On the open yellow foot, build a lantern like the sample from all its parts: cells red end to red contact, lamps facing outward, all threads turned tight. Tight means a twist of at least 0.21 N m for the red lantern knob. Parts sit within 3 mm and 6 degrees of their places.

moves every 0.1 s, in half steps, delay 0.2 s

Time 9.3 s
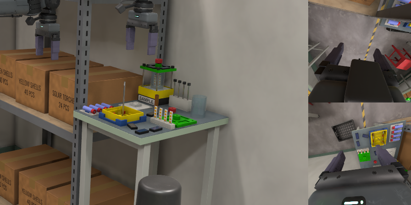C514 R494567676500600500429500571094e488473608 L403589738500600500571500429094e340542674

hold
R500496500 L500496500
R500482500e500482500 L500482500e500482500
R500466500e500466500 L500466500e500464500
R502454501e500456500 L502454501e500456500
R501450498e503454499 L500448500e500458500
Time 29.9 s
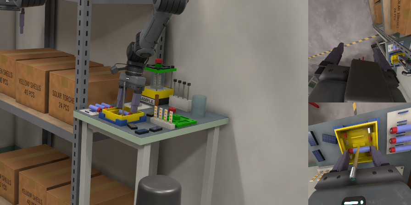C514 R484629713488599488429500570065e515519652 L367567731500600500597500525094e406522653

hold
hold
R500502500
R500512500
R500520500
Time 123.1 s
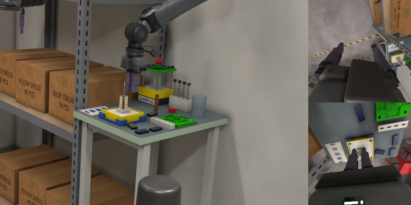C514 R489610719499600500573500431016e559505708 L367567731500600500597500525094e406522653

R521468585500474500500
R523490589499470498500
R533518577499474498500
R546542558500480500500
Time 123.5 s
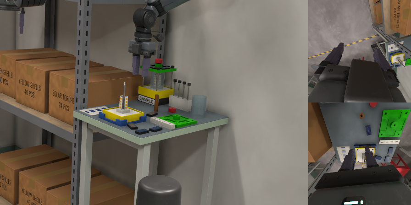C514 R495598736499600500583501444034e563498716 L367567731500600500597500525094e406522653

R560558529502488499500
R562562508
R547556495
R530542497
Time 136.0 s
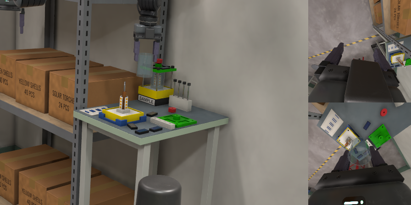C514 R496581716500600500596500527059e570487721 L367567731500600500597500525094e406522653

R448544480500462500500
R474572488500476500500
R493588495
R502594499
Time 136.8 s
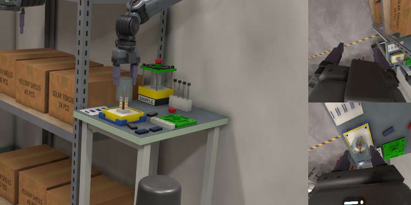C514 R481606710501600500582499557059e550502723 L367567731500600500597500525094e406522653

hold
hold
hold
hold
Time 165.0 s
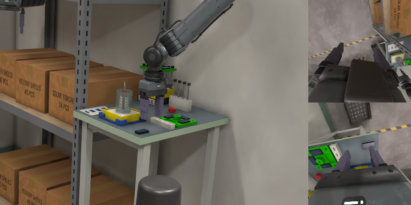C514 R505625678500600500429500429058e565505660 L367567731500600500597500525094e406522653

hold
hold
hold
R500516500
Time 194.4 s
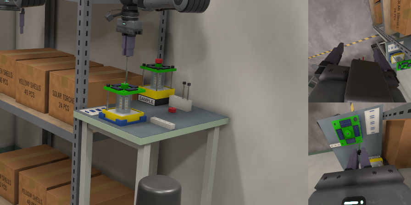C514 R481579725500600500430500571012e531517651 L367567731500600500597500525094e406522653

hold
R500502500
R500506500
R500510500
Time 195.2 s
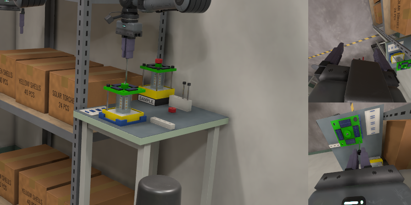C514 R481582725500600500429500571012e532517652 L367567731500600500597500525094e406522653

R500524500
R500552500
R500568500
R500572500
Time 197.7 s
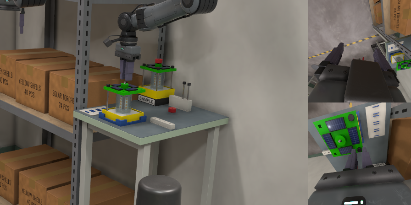C514 R482600726500600500432500574018e537518661 L367567731500600500597500525094e406522653

R577448541500556500500
R590474548500560500500
R596496552500562500500
R596510552499560498500
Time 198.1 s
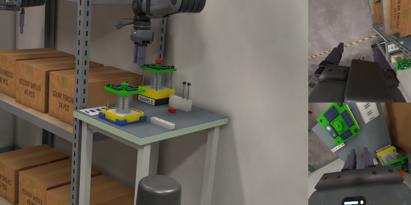C514 R495587733499600500463499593024e528517650 L367567731500600500597500525094e406522653

R596520552499558498500
R594526552500556500500
R593532551502556499500
R590536550501558497500
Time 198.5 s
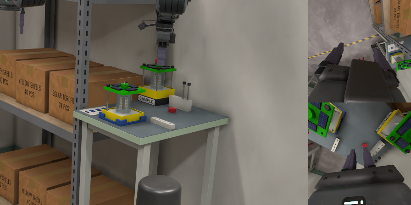C514 R516590744499600500508500600024e516519654 L367567731500600500597500525094e406522653

R590542550499558498500e511512570
R585542548499558498500
R567534537502554499500
R543528524502544499500
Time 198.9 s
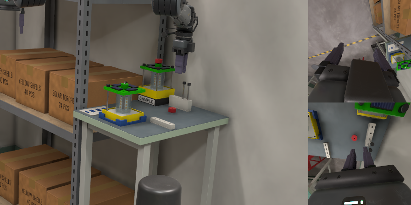C514 R536598755499600500550501587024e514522668 L367567731500600500597500525094e406522653

R519516511499526498500
hold
R500500500
hold
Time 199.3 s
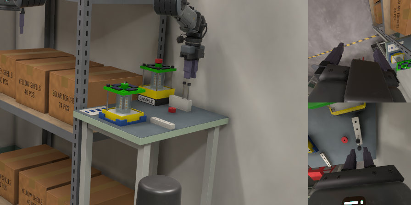C514 R544603759500600500571500570024e515523677 L367567731500600500597500525094e406522653

R500502500
R500516500
R499530498
R499530498
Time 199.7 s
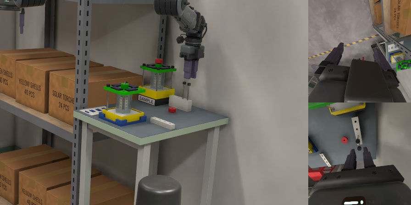C514 R544604759500600500571500571024e515523677 L367567731500600500597500525094e406522653

R500524500
R501514502
hold
hold
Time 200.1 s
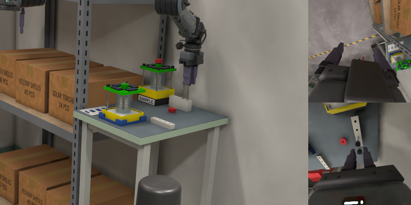C514 R544610759500600499571500571024e516523679 L367567731500600500597500525094e406522653

R500498500502500499476
hold
hold
hold
hold
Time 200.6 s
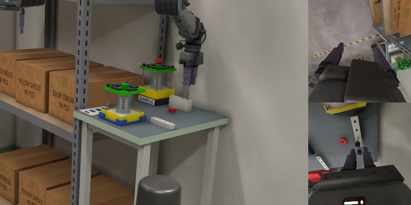C514 R544610759500600500571499571024e516523679 L367567731500600500597500525094e406522653

hold
hold
hold
R500476500
R500450500
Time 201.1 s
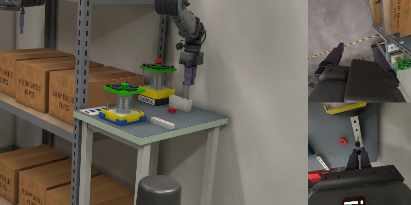C514 R544610759500600500571499571012e516523678 L367567731500600500597500525094e406522653

R499440498
R495436494
R479428479
R460424459
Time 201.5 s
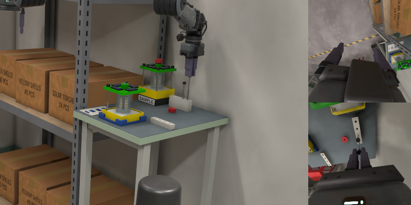C514 R544599759501600501571499571012e515523676 L367567731500600500597500525094e406522653

R444434443
R437446435
R432456428
R429462426e503474414
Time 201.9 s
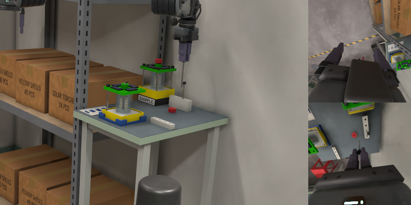C514 R534583749501600501571499571012e513522663 L367567731500600500597500525094e406522653

R426470425e516468417
R426476425e538464422
R426482425
R426488425
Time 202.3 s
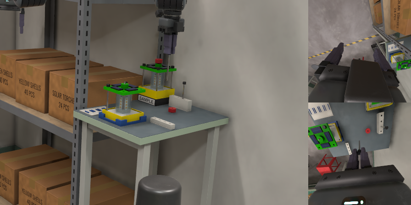C514 R518575733501600501571499571012e515516644 L367567731500600500597500525094e406522653

R424500426
R428514428
R450528446
R475536470
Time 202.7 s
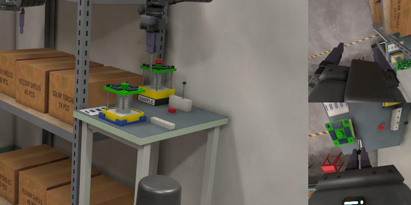C514 R502574716501600501571499571012e534508633 L367567731500600500597500525094e406522653

R488526488
hold
hold
hold
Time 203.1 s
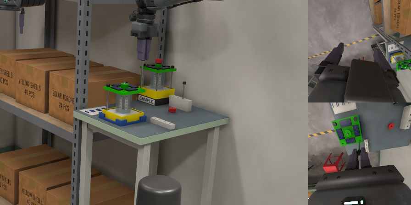C514 R496579710500600500571500571012e545506636 L367567731500600500597500525094e406522653

R500502500
R501506502
R501510502
R500512500
R500508500
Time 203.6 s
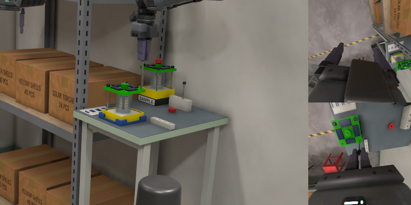C514 R497580710500600500571499571012e544506636 L367567731500600500597500525094e406522653

hold
hold
R500524500
R500552500e472510498
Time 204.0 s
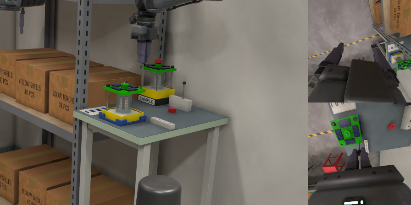C514 R497582710500600500571499571012e544506636 L367567731500600500597500525094e406522653

R498568501e453514494
R498572501e444512494
R500562500e455510499
R502546499e472508502
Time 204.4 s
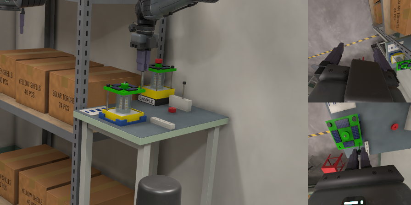C514 R496591710500600500571500570012e537508635 L367567731500600500597500525094e406522653

R502532499
R500522500
R500512500
hold
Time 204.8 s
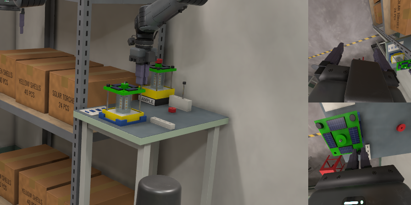C514 R497603710500600500571499571012e529510635 L367567731500600500597500525094e406522653

hold
hold
R500504500
R500510500500500500510
R498508501500500500506
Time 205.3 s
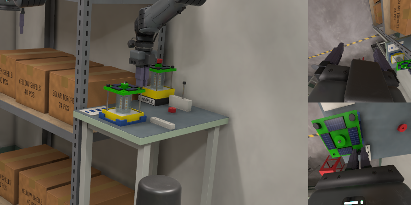C514 R497604710500600500571499571012e529510635 L367567731500600500597500525094e406522653

hold
hold
hold
hold
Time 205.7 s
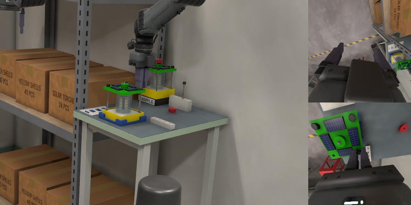C514 R496606710501600500571499571019e528511636 L367567731500600500597500525094e406522653

hold
hold
R504474505
R513450514500500500506
R530450534
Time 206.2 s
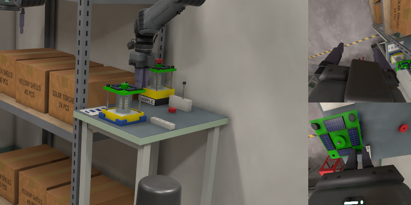C514 R497605710501600500571500571018e528510636 L367567731500600500597500525094e406522653

R545460556
R554472571
R559486576
R561498575
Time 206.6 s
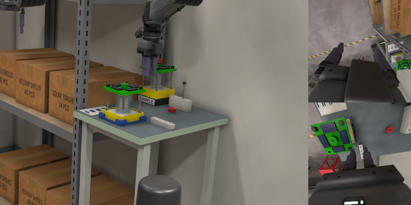C514 R504595720500600500571499571024e526511636 L367567731500600500597500525094e406522653

R561502575
R561508575
R561512575
R561514575
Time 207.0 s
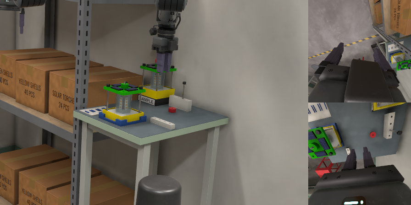C514 R518594737500600500571500571024e515517647 L367567731500600500597500525094e406522653

R561516575
R559522572
R556524566
R543524553e523504562
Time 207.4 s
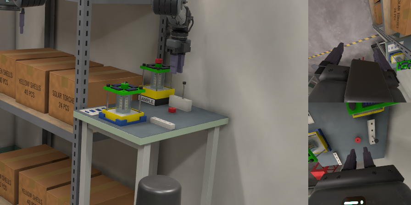C514 R531598753500600500571500571024e513522664 L367567731500600500597500525094e406522653

R528522535e520500541
R514514515e510500520
Re502500504
hold
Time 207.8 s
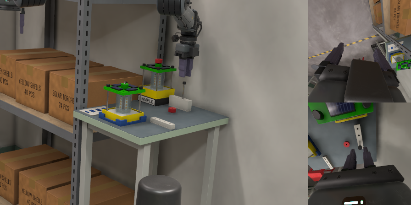C514 R539603763500600500571500571024e517523678 L367567731500600500597500525094e406522653

hold
R498516501
R498532501
R500532500
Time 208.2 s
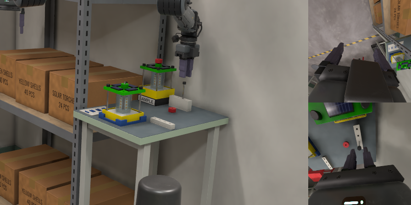C514 R539603764500600500571499571024e518523679 L367567731500600500597500525094e406522653

R502522499
R500512500
R500504500
hold
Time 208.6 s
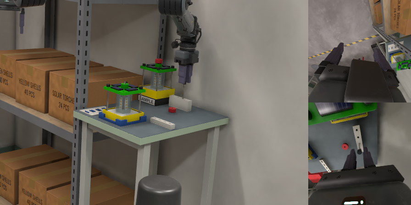C514 R539610763500600500571500571024e518523681 L367567731500600500597500525094e406522653

R500500500501500502476
hold
hold
hold
